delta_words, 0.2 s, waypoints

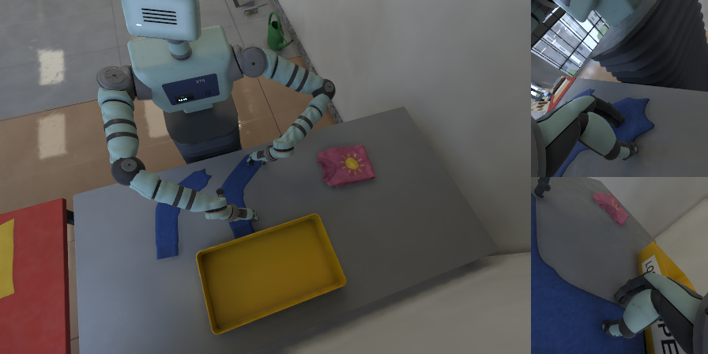R -36 985 235, 0 100 0, 100 0 -3, 37, tips 12 14 104, 18 64 105, 4 64 105. L 7 985 482, 0 100 0, 100 0 -6, 36, tips 13 -14 105, 17 -63 105, 3 -63 105. Base. Camera 998, 4 92 39, 100 -4 0

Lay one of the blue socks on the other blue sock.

R down 2 tipaway 0 close 6t501502500i500498500m500498500 L down 1 tipaway 0 close 5t500498500i500501500m500501500 B500499500
